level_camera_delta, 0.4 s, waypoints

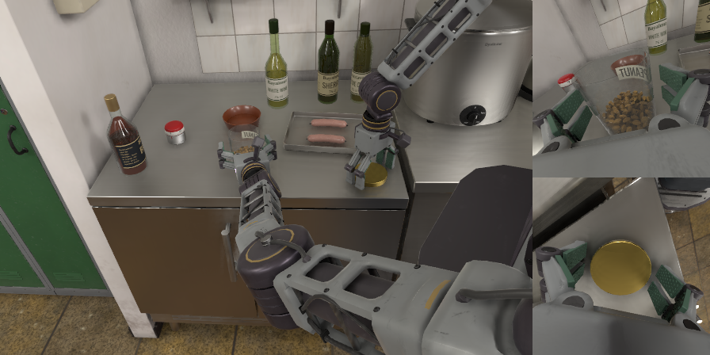R 221 694 827, 0 100 -1, -77 0 -64, 105. L -102 651 918, -20 14 97, 98 1 20, 112. Camera 703, -4 64 77, 100 7 0

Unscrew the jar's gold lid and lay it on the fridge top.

R500458498 L511493454500500500500
